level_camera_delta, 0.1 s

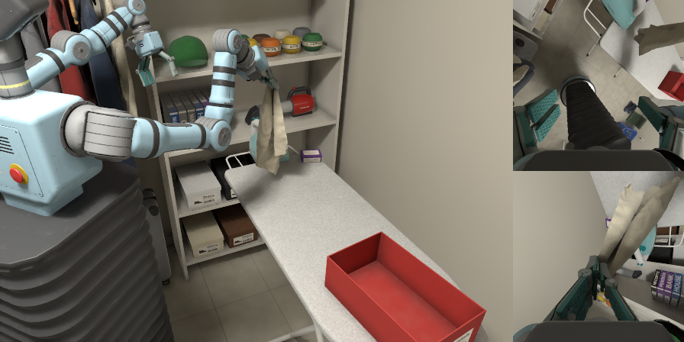R 36 377 1148, 51 66 55, -84 53 14, 2. L -318 388 1230, 28 94 -21, 80 -35 -48, 120. Camera 1624, -1 52 86, 100 3 0

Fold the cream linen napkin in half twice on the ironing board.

R500500500500500500501
